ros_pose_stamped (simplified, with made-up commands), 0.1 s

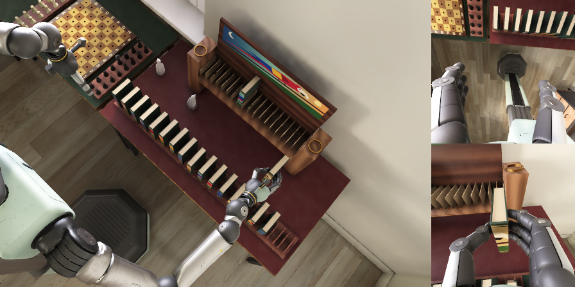R 709 -516 270, 91 -5 -41, -5 -100 2, 20, tips 0 -23 144, 23 14 147, 0 14 146, -23 14 146. L 435 188 507, 0 0 -100, 0 -100 0, 126, tips 0 76 145, 23 -74 147, 0 -74 147, -23 -74 147. Base. Camera 301 -487 1552, 26 16 -95, 67 -74 6
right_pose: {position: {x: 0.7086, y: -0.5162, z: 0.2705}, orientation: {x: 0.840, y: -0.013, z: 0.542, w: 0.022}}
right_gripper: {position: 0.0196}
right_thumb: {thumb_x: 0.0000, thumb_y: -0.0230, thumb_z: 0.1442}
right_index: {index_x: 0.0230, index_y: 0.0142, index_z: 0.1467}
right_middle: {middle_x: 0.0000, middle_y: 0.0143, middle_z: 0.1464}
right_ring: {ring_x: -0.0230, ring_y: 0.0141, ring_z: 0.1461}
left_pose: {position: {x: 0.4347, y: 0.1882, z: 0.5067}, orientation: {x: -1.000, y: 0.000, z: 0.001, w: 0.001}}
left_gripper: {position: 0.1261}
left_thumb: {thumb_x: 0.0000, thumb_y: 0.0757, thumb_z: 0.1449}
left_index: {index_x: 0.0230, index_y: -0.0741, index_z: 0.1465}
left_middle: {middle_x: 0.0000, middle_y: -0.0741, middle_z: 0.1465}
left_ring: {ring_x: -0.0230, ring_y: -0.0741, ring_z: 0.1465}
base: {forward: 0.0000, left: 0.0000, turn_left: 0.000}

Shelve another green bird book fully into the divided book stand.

right_pose: {position: {x: 0.7199, y: -0.4687, z: 0.2912}, orientation: {x: 0.838, y: -0.011, z: 0.545, w: 0.017}}
right_gripper: {position: 0.0049}
right_thumb: {thumb_x: 0.0000, thumb_y: 0.0010, thumb_z: 0.1338}
right_index: {index_x: 0.0230, index_y: 0.0007, index_z: 0.1409}
right_middle: {middle_x: 0.0000, middle_y: 0.0017, middle_z: 0.1416}
right_ring: {ring_x: -0.0230, ring_y: 0.0005, ring_z: 0.1412}
left_pose: {position: {x: 0.4345, y: 0.1884, z: 0.5071}, orientation: {x: -1.000, y: 0.000, z: 0.001, w: 0.001}}
